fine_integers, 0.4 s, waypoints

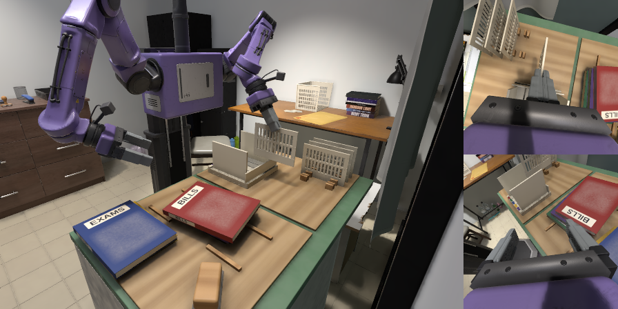R 333 -384 163, 41 77 -49, 86 -51 -9, 94. L 549 -46 202, 55 4 -83, 4 -100 -2, 3. Base. Camera 938 -713 433, -60 70 -40, 76 65 0
33324,-38357,16305,-20349,-10833,-11198,9400,54901,-4577,20209,-29751,-519,-8990,312,0,0,0

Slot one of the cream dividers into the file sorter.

33289,-38356,16320,-20355,-10835,-11206,9400,44324,-9771,20271,-29952,-117,-9276,3,3,0,5
